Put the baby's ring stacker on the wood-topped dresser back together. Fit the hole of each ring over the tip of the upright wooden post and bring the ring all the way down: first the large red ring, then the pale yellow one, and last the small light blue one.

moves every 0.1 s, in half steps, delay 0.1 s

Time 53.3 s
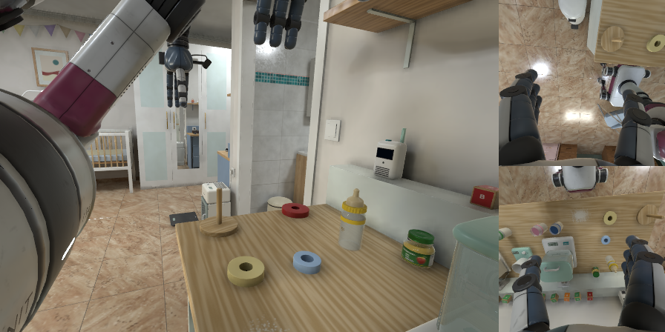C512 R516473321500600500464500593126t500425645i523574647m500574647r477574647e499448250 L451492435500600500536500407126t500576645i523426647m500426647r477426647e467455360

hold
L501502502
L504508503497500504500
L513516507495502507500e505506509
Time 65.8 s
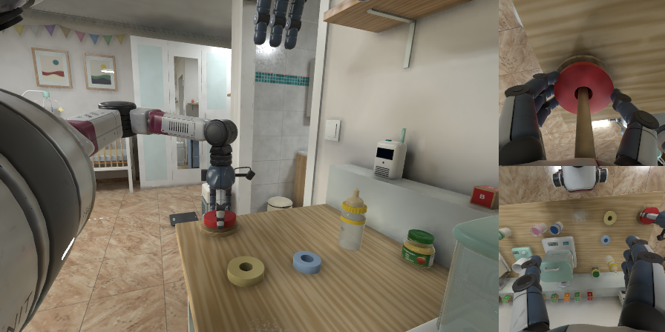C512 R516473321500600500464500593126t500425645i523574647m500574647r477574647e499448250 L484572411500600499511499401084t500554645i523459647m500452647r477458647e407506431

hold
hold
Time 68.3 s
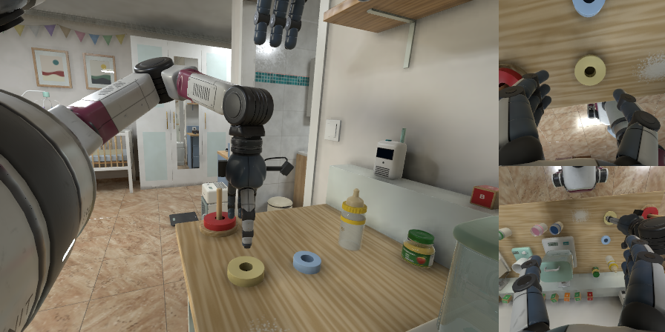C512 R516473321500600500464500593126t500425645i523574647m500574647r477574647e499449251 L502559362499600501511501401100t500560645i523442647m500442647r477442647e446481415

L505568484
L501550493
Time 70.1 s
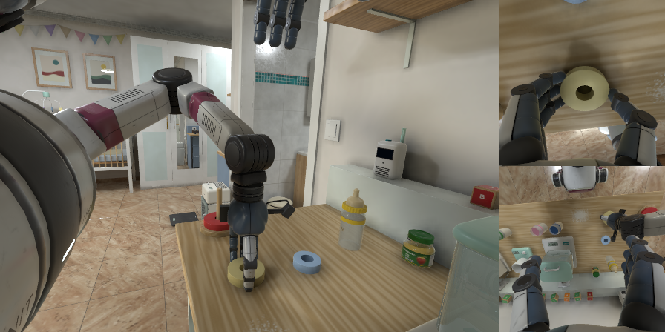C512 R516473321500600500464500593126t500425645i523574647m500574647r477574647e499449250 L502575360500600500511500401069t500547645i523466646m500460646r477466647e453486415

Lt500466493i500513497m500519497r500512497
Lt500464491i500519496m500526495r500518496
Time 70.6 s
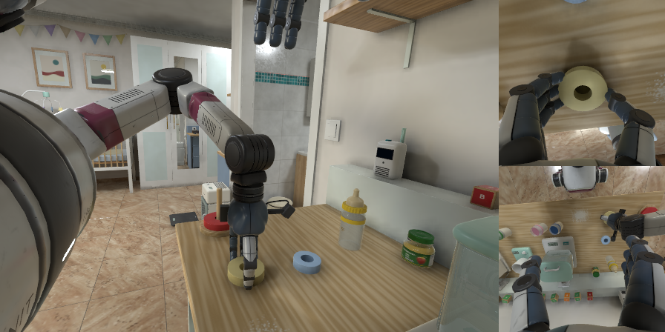C512 R516473321500600500464500593126t500425645i523574647m500574647r477574647e499449250 L502575360500600500511500401067t500544645i523467646m500460647r477466646e453486415

L498464505
L492440520e463482511
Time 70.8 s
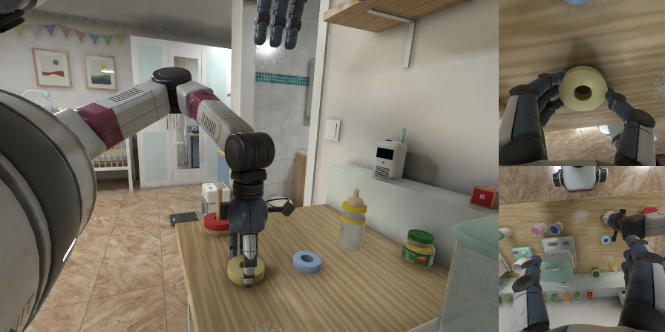C512 R516473321500600500464500593126t500425645i523574647m500574647r477574647e499449250 L502572361500600500511500401067t500544645i523467646m500460647r477466646e451485415

L485422540e437484522
L476420562e421494530
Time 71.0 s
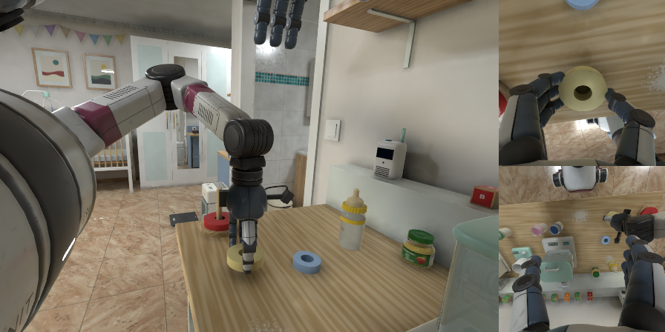C512 R516473320500600500464500593126t500425645i523574647m500574647r477574647e499448250 L501564364500600500511500401067t500544645i523467646m500460647r477466646e445483417

L471432578e414506534
L468440589e409514534
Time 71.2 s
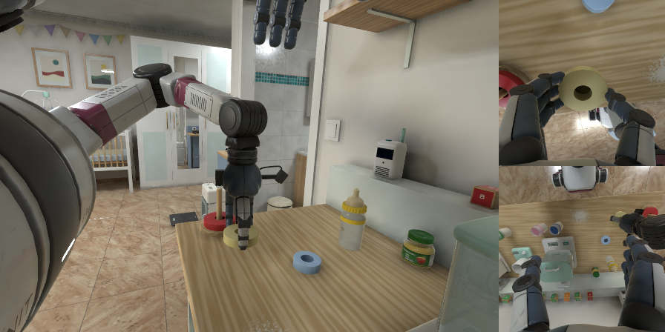C512 R516473321500600500464500593126t500425645i523574647m500574647r477574647e499449250 L498557372501600499511499401067t500544645i523467646m500460647r477466646e436484421

L465442593e416520528
L465442593e422524523
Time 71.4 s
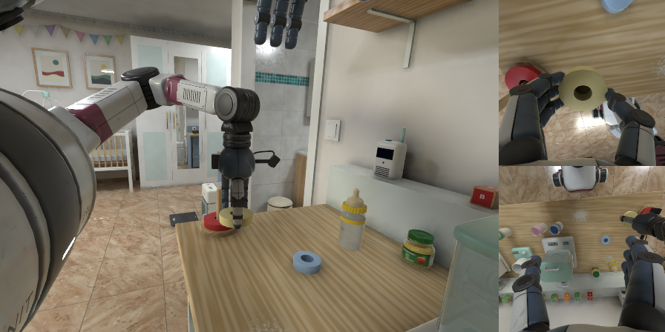C512 R516473320500600500464500593126t500425645i523574647m500574647r477574647e499448250 L494550382501600499511499401067t500544645i523467646m500460647r477466646e426486424

L468444594503502501500e433530519
L470446593e440540520
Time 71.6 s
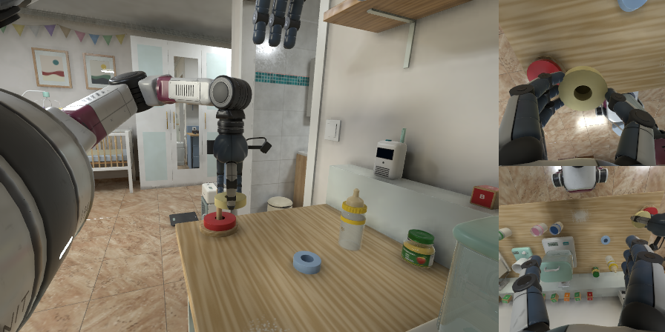C512 R516473321500600500464500593126t500425645i523574647m500574647r477574647e500448250 L491544392501600499510499401067t500544645i523467646m500460647r477466646e418489426

L468446589e451536514
L468466578
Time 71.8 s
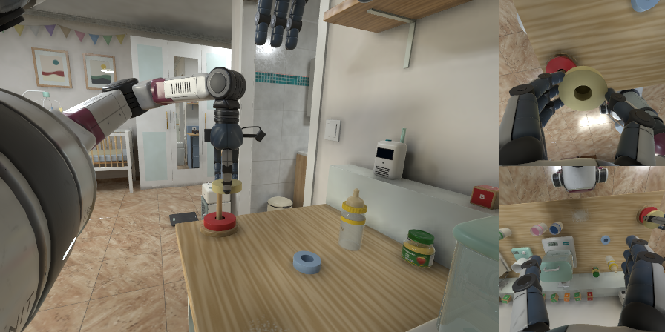C512 R516473321500600500464500593126t500425645i523574647m500574647r477574647e499448250 L487539401501600500510499400067t500544645i523467646m500460647r477466646e413493428

L477496564
L486518543
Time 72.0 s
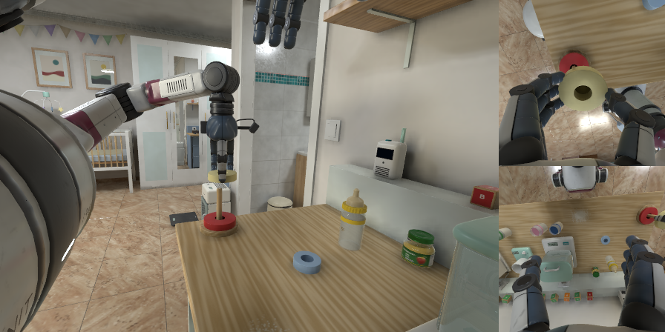C512 R516473321500600500464500593126t500425645i523574647m500574647r477574647e499449250 L485538408501600500510499400067t500544645i523467646m500460647r477466646e409496429

L493526522
L498520505
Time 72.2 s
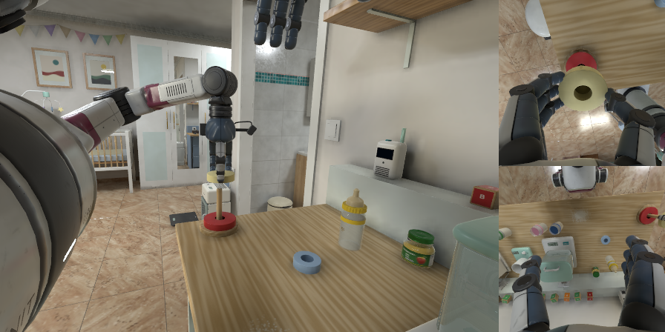C512 R516473321500600500464500593126t500425645i523574647m500574647r477574647e499449250 L484540411501600500510500400067t500544645i523467646m500460647r477466646e408498429

L500510500
hold
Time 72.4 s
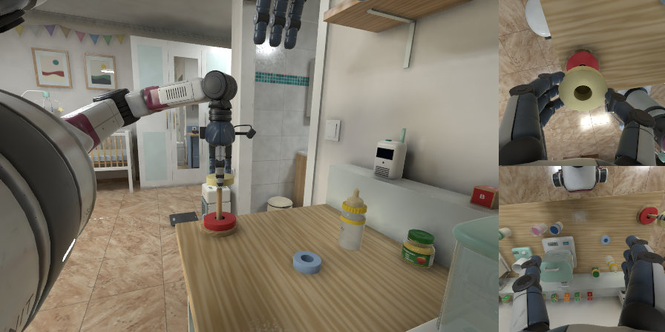C512 R516473321500600500464500593126t500425645i523574647m500574647r477574647e499449250 L484542411500600500510500400067t500544645i523467646m500460647r477466646e408499430

hold
hold
L500518500
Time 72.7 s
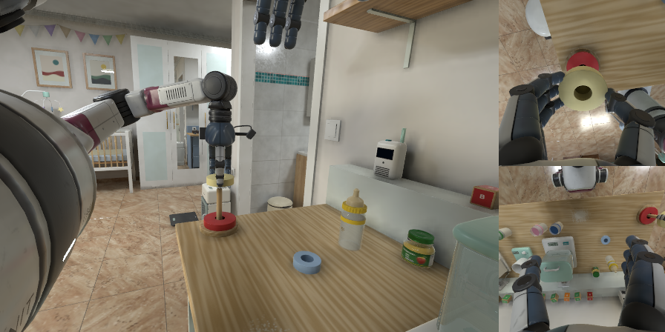C512 R516473321500600500464500593126t500425645i523574647m500574647r477574647e499449250 L484542411500600500510500400067t500544645i523467646m500460647r477466646e408499430

L497538499
L497556499
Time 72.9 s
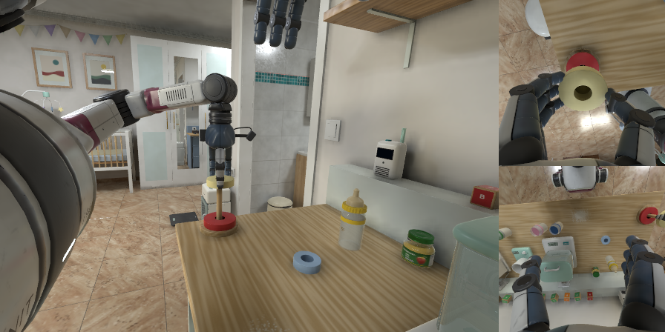C512 R516473321500600500464500593126t500425645i523574647m500574647r477574647e499449250 L483545411500600500510500400067t500544645i523467646m500460647r477466646e407500430

L500568500
L500580500
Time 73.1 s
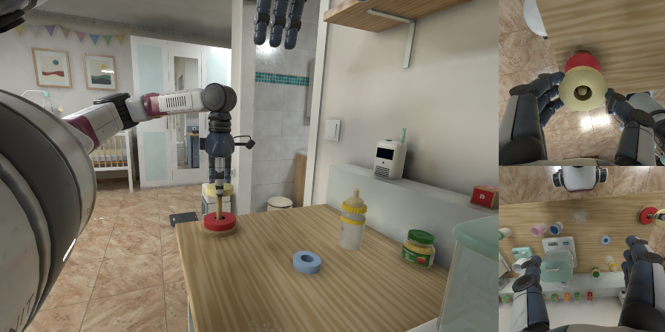C512 R516473321500600500464500593126t500425645i523574647m500574647r477574647e499449250 L483552411500600500510500400067t500544645i523467646m500460647r477466646e407502430

L500584500
L498568501
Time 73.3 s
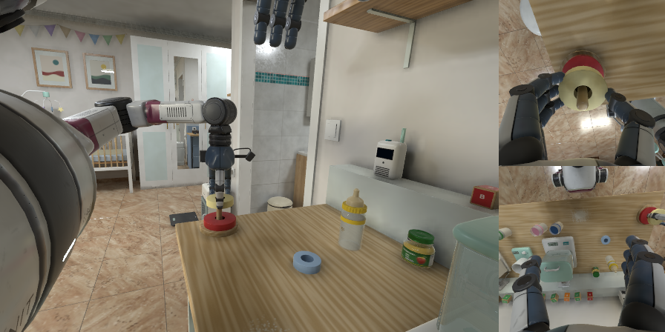C512 R516473321500600500464500593126t500425645i523574647m500574647r477574647e499449250 L484561411500600500510500400067t500544645i523467646m500460647r477466646e407505431

L497546499
L499522498
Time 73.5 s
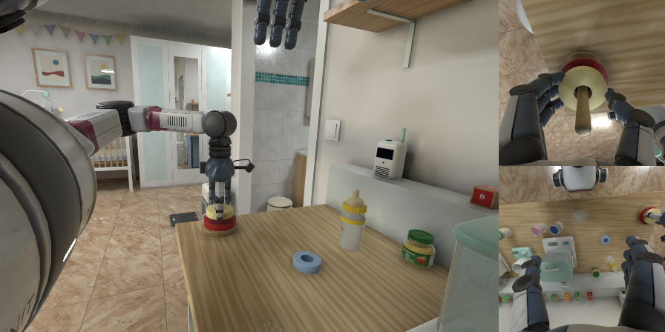C512 R516473321500600500464500593126t500425645i523574647m500574647r477574647e499449250 L483567411500600500510500400067t500544645i523467646m500460647r477466646e406506431

hold
hold
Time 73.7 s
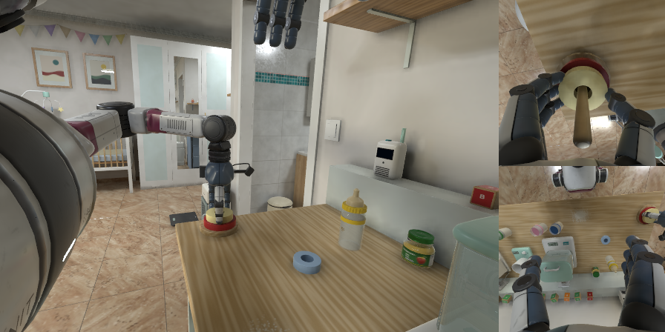C512 R516473321500600500464500593126t500425645i523574647m500574647r477574647e499449250 L483567410500600500510500400067t500544645i523467646m500460647r477466646e406506431

L500502500t500473495i500514498m500520497r500513498
L500504500t500491499i500505499m500507499r500504499
L500502500t500501500i500499500m500499500r500499500
L500500500t500502500i500498500m500498500r500498500
Lt500503500i500497500m500497500r500497500
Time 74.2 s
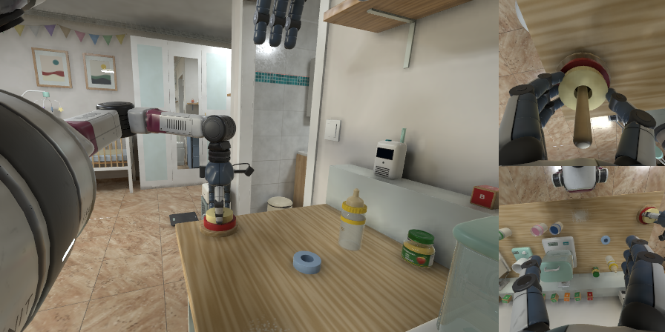C512 R516473321500600500464500593126t500425645i523574647m500574647r477574647e499449250 L483568411500600500510500400070t500546645i523465646m500459646r477465646e406506431

L500494500t500503500i500496500m500496500r500496500
L500472500t500509500i500484500m500491500r500484500
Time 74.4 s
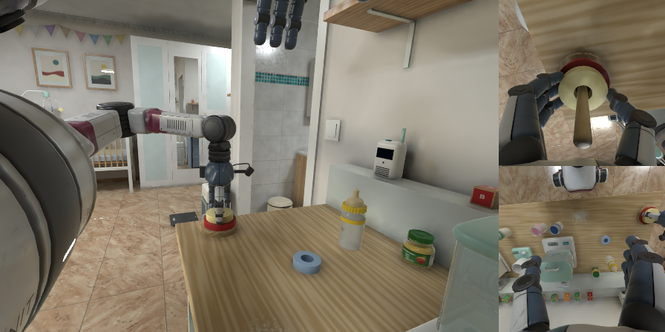C512 R516473321500600500464500593126t500425645i523574647m500574647r477574647e499449250 L483568410500600500510500400073t500548645i523464646m500457647r477464646e406506431

L500448500t500507500i500486500m500493500r500486500
L502420499t500503500i500490500e505482497
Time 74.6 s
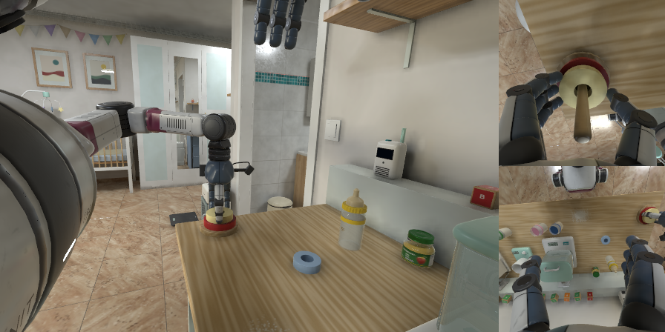C512 R516473321500600500464500593126t500425645i523574647m500574647r477574647e499449250 L483564411501600500510500400081t500551645i523457647m500453647r477457647e406505431

L505400497t500499500r500496500
L523402483i500499500r500499500
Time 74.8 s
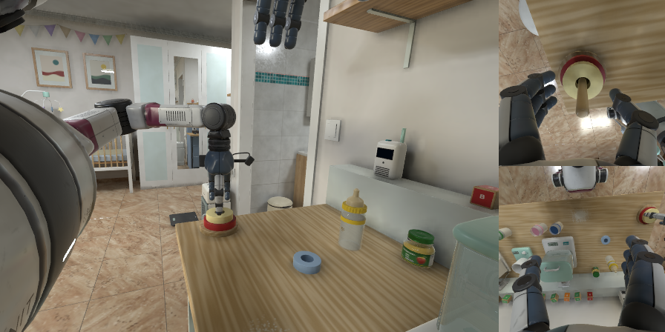C512 R516473321500600500464500593126t500425645i523574647m500574647r477574647e499449250 L483554410501600500510500400086t500554645i523451647m500450647r477450646e407502430

L545418465
L567462447499500503500
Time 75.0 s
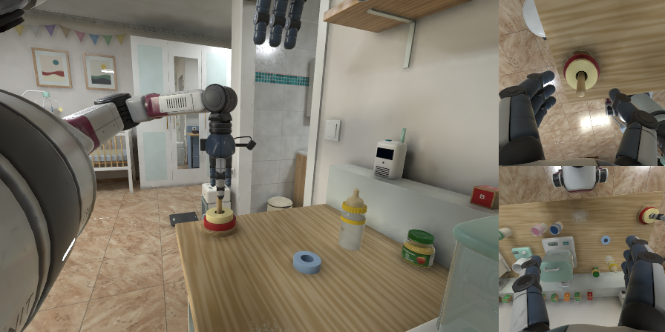C512 R516473321500600500464500593126t500425645i523574647m500574647r477574647e499448250 L486544408501600500510500400085t500552645i523451647m500450647r477450646e412496429

L580506438
L586534435e594468478
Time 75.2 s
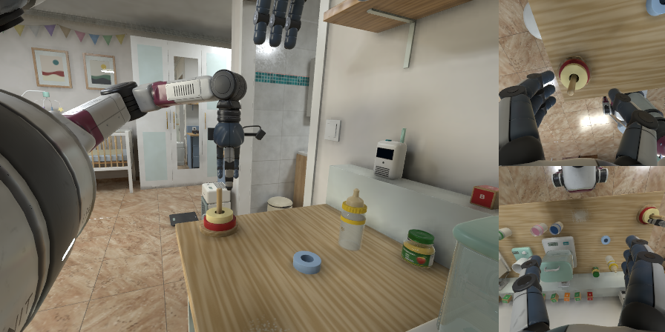C512 R516473320500600500464500593126t500425645i523574647m500574647r477574647e499449251 L494542402500600500510500400084t500552645i523450647m500450647r477450646e422489426

L585542433e595480475
L584546431e598488471
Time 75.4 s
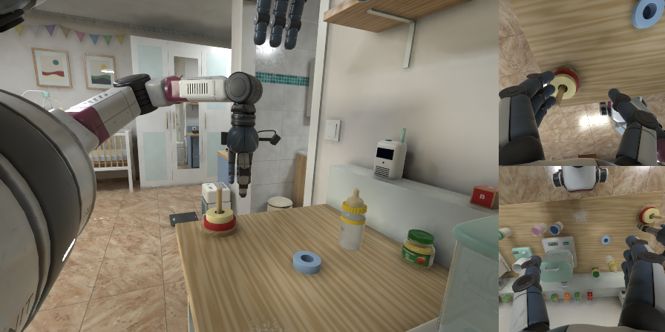C512 R516473321500600500464500593126t500425645i523574647m500574647r477574647e499449251 L503545395499600500510500400084t500552645i523450647m500450647r477450646e432487423

L585548433499498498500e597494465
L585548433e596496459
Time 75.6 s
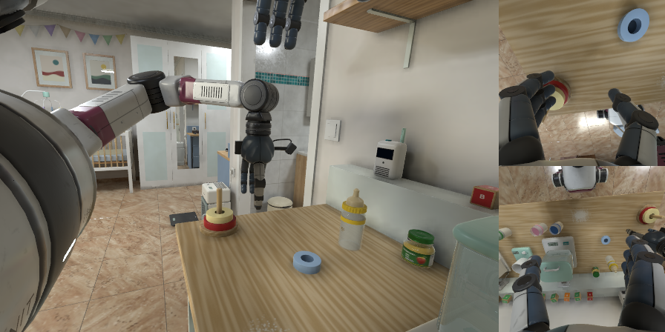C512 R516473321500600500464500593126t500425645i523574647m500574647r477574647e499448250 L512550388499600500510501401084t500552645i523450647m500450647r477450646e443486420

L583548434e592504456
L582546437e590512453
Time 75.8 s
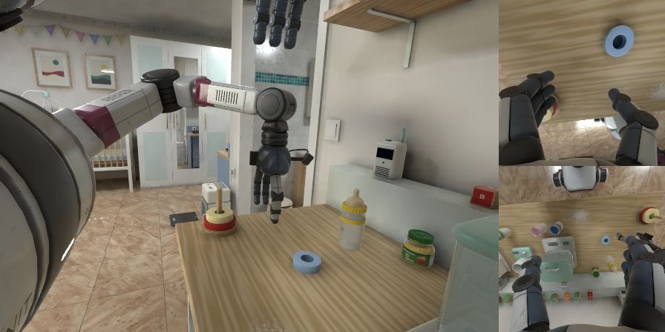C512 R516473321500600500464500593126t500425645i523574647m500574647r477574647e499449251 L520555381499600500511500401084t500552645i523450647m500450647r477450646e453486415

L577544440e583518452
L559548453
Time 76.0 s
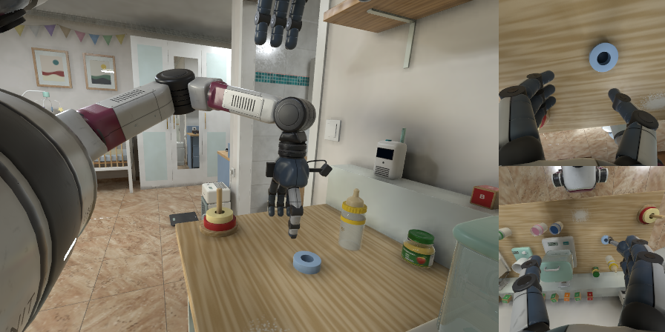C512 R516473321500600500464500593126t500425645i523574647m500574647r477574647e499448250 L529560374499600500511500401084t500552645i523450647m500450647r477450646e462488409

L541550470
L520542487
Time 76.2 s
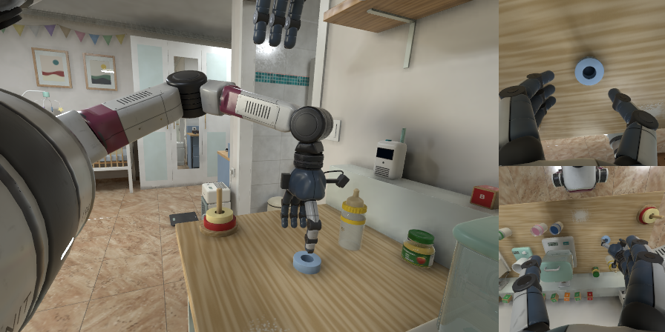C512 R516473320500600500464500593126t500425645i523574647m500574647r477574647e499448250 L535565370499600500511500401084t500552645i523450647m500450647r477450646e468490406

L507530496
L500516500
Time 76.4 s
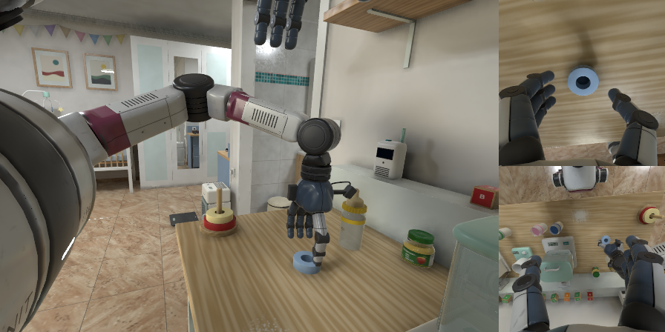C512 R516473321500600500464500593126t500425645i523574647m500574647r477574647e499448250 L536569369499600500511500401084t500552645i523450647m500450647r477450646e469491405

L498508501
hold
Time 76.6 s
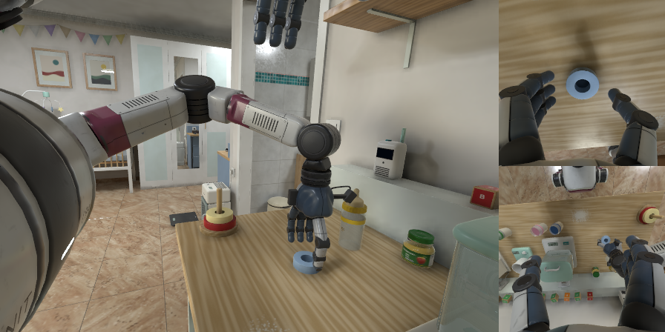C512 R516473321500600500464500593126t500425645i523574647m500574647r477574647e499448250 L536570369500600500511500401084t500552645i523450647m500450647r477450646e469491405

hold
hold
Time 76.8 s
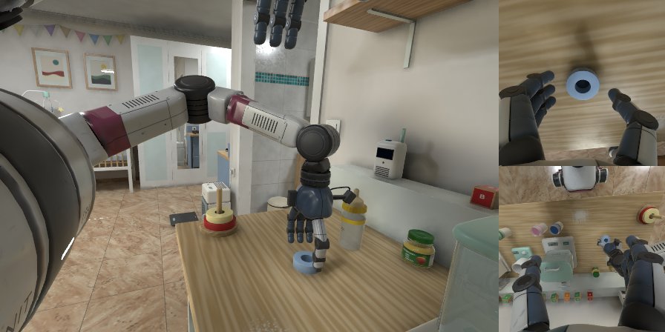C512 R516473321500600500464500593126t500425645i523574647m500574647r477574647e499448250 L536570369500600500511500401084t500552645i523450647m500450647r477450646e469491406

L500510500t500491500i500508500m500509500r500509500
L497522499t500488500i500512500m500512500r500512500
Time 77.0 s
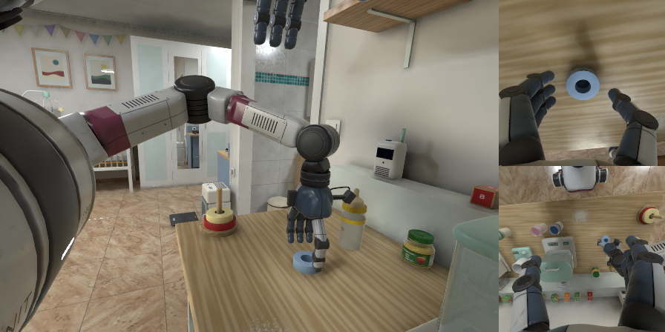C512 R516473321500600500464500593126t500425645i523574647m500574647r477574647e499448250 L536571369500600500511500401082t500551645i523451647m500451647r477451646e469492406

L497526499i500512500m500512500r500512500
L500520500t500492500i500512500m500512500r500512500
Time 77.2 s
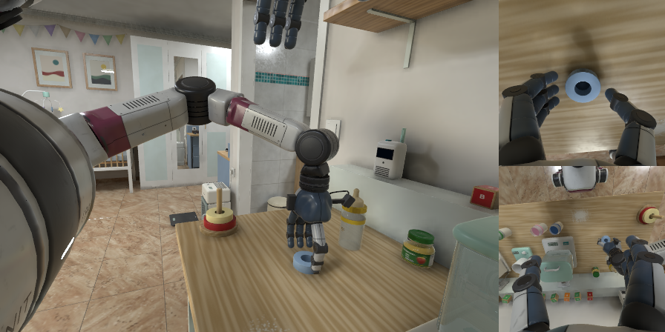C512 R516473321500600500464500593126t500425645i523574647m500574647r477574647e499448250 L536574369500600500511500401066t500543645i523460647m500460647r477459646e469493406

L500512500t500495500i500512500m500512500r500512500e500510504
L500506500t500492500i500512500m500512500r500512500
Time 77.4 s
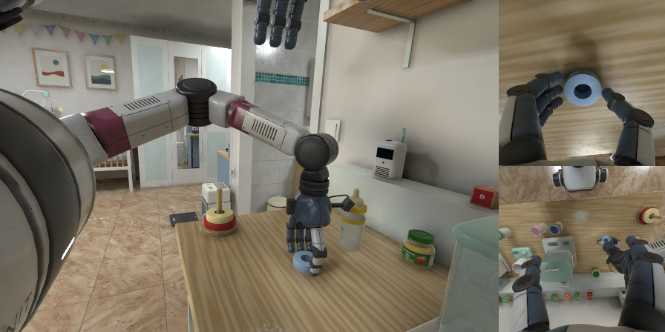C512 R516473321500600500464500593126t500425645i523574647m500574647r477574647e499448250 L536575369500600500511500401057t500540645i523466647m500466647r477466646e470494406

Lt500489500i500512500m500512500r500512500
Lt500494499i500501499m500502499r500501499
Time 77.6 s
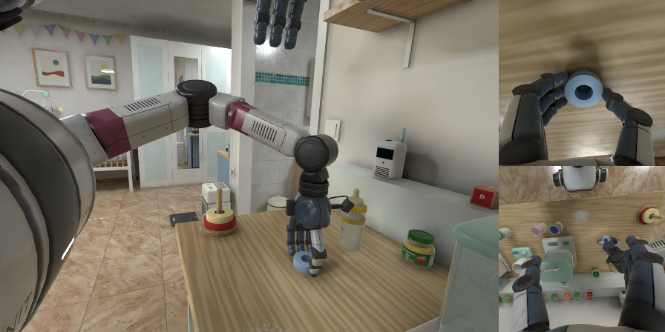C512 R516473321500600500464500593126t500425645i523574647m500574647r477574647e499448250 L536575369500600500511500401053t500539645i523473647m500468647r477472646e470494406

L500502500t500481496i500505498m500509497r500504498
Lt500469490i500510496m500517495r500509496
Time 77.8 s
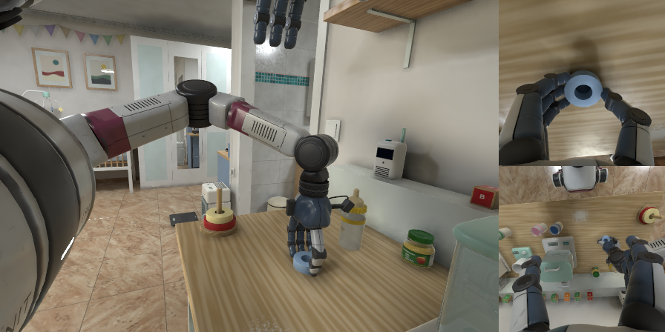C512 R516473321500600500464500593126t500425645i523574647m500574647r477574647e499448250 L536575369500600500511500401053t500537645i523473646m500467647r477473646e470494406

Lt500467489i500513496m500521495r500512497
Lt500467488i500517495m500526493r500515496
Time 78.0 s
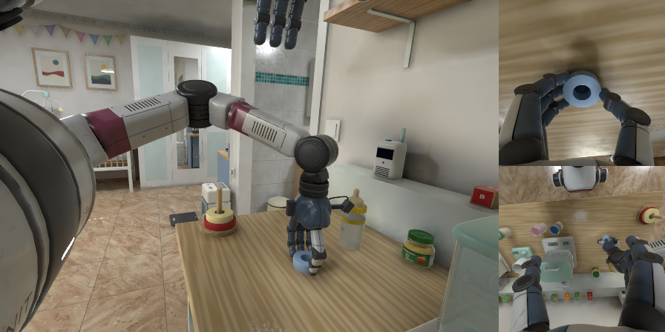C512 R516473321500600500464500593126t500425645i523574647m500574647r477574647e499448250 L536575369500600500511500401051t500534644i523474646m500466647r477474645e470494406

hold
hold
L494478505
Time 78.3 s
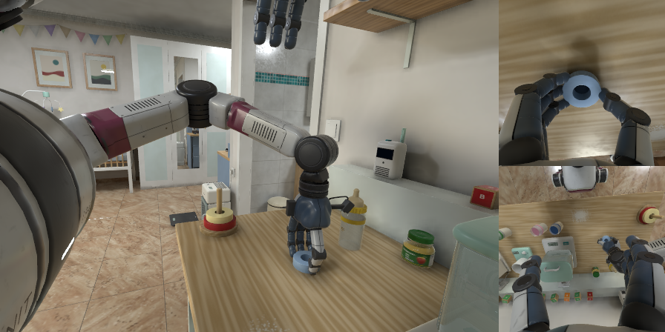C512 R516473321500600500464500593126t500425645i523574647m500574647r477574647e499448250 L536575369500600500511500401051t500534644i523474646m500466646r477475645e470494406

L484456513
L462444531
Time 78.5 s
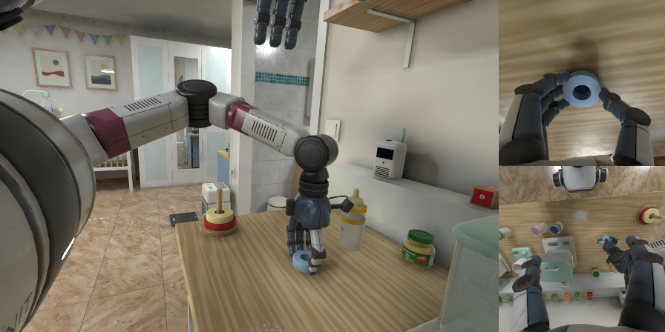C512 R516473321500600500464500593126t500425645i523574647m500574647r477574647e499448250 L535573369500600500511500401051t500534644i523474646m500466646r477475645e467492407

L439444548e427476545
L427446559500502500500e414484552
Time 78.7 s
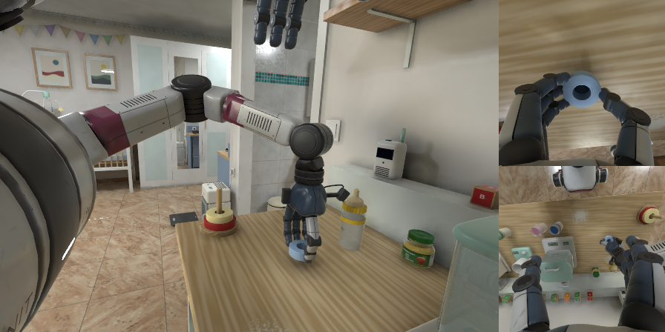C512 R516473320500600500464500593126t500425645i523574647m500574647r477574647e499448250 L530567373500600500511500401051t500534644i523474646m500466646r477475645e460489411

L424446562e409490550
L423446560e408492544
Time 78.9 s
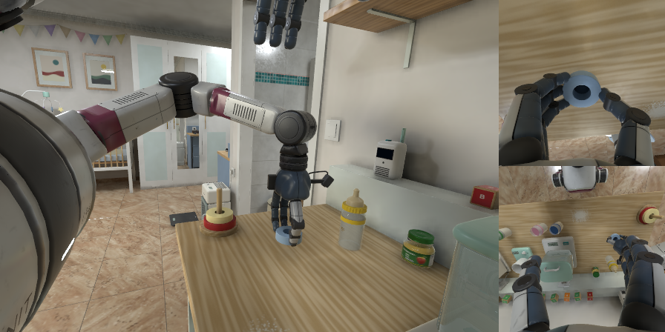C512 R516473321500600500464500593126t500425645i523574647m500574647r477574647e499448250 L523561379501600500510500401051t500534644i523474646m500466646r477475645e450488417

L423446560e408498539
L424446562
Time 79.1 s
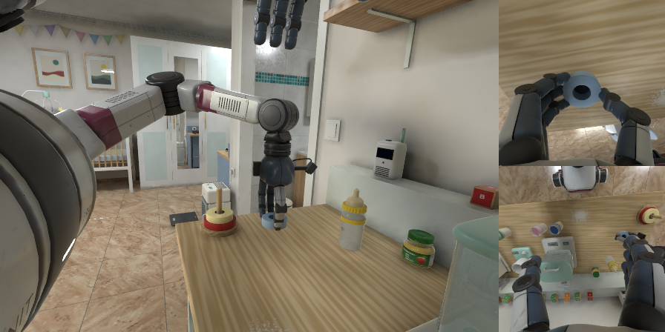C512 R516473321500600500464500593126t500425645i523574647m500574647r477574647e499448250 L515555386501600500510500401051t500534644i523474646m500466646r477475645e440487421

L424446562
L423448560
